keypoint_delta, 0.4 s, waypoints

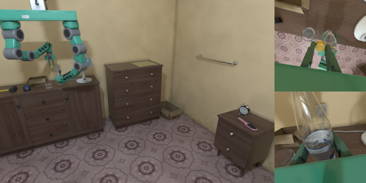R -991 576 2011, -51 9 86, 86 -8 51, 61. L -1037 442 1980, 0 100 0, 93 0 37, 30. Base. Camera 1499, 0 37 93, 100 1 0

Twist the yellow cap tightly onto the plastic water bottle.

R503530504503494502493507496 L561514512496499490505499509 B500501500
